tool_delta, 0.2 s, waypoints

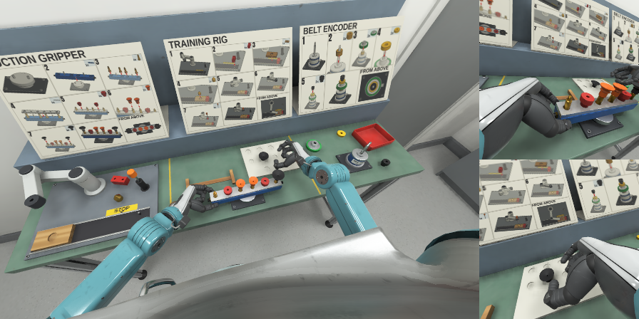R 132 544 404, -73 64 25, 32 0 95, 26, tips 17 19 107, 16 75 108, 6 43 74. L -86 570 248, 76 62 20, 26 0 -97, 17, tips 15 -25 124, 14 -69 125, 6 -45 63. Base. Head -14 54. Camera 615, 0 81 58, 100 0 0

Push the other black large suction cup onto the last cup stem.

R486515530497499503499t499501500i500500500m500500501 L500500500500500500485t504464485i506536485m500500500 B500500500
